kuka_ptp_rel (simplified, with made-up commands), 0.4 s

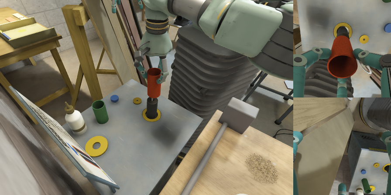R joints -8 135 11 118 -74 84 95, 359 -363 305, 0 0 -100, 0 100 0, 142, tips 0 -82 147, 71 41 147, -71 41 147. L joints 100 27 -87 108 -118 116 12, 448 88 209, -1 0 -100, 87 -50 -1, 44, tips 0 30 146, 26 -15 146, -26 -15 146. Torso joints 258. Base. Camera 677 446 523, -35 -62 -71, -88 48 1

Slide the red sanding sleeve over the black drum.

L: PTP_REL {A1 -0.17, A2 0.08, A3 -0.08, A4 0.11, A5 -0.11, A6 -0.15, A7 0.09}
L: GRIP(29.2)
